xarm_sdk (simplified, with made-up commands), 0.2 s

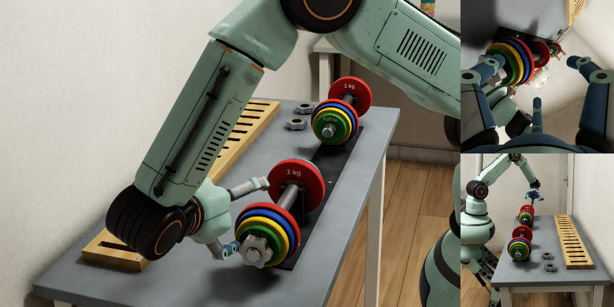R 347 139 145, -7 -91 -40, 15 -41 90, 108, tips 0 -65 146, 52 30 146, -52 30 146. Base. Camera 1 927 635, 36 -83 -42, -93 -37 -6
arm.set_servo_cartesian([347.0, 138.9, 145.0, 114.0, 9.3, -0.1])
arm.set_gripper_position(644)
arm.move_thumb(0.0, -64.8, 145.9)
arm.move_index(52.3, 30.3, 146.4)
arm.move_middle(-52.3, 30.1, 146.4)
base.move(0.0, 0.0, 0.0)

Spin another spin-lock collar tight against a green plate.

arm.set_servo_cartesian([318.3, 136.9, 162.2, 113.7, 10.3, 0.1])
arm.set_gripper_position(610)
arm.move_thumb(0.0, -56.1, 146.9)
arm.move_index(52.4, 30.5, 146.1)
arm.move_middle(-52.5, 30.3, 146.4)
base.move(-0.1, 0.0, 0.0)
